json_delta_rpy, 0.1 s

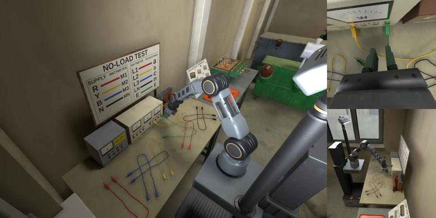R 581 -120 104, 38 3 -92, 9 -100 0, 22. Base. Camera 67 616 872, 47 -63 -62, -79 -61 2

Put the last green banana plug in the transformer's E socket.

{"arm": {"position": {"x": -14.0, "y": 18.5, "z": -1.8}, "rotation": {"roll": -0.2, "pitch": 0.2, "yaw": 6.0}}}
